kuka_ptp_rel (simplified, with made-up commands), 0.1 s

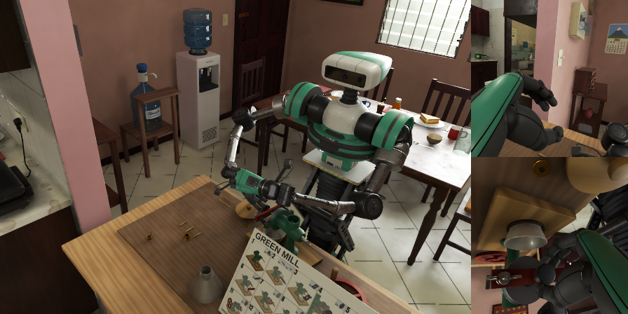R joints 40 58 -63 98 127 -60 125, 399 -83 139, 16 99 5, -50 13 -86, 27, tips 15 25 125, 26 66 125, 7 68 125, -10 42 56, -22 42 51. L joints 48 8 -35 77 97 -53 -15, 516 -138 323, -28 -81 -52, -65 56 -52, 30, tips 15 -24 125, 23 -69 126, 6 -70 126, -10 -40 66, -21 -39 60. Torso joints 348. Base. Camera 1264 554 1026, -62 -58 -52, -70 71 4

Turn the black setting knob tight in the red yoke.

R: PTP_REL {A1 0.00, A2 0.09, A3 0.00, A4 0.14, A5 -0.15, A6 0.08, A7 0.00}
R: GRIP(29.9)
R: SET_index({index_x 0.3, index_y 1.1, index_z 0.1})
R: SET_middle({middle_x 0.1, middle_y 2.1, middle_z -0.1})
L: GRIP(29.9)
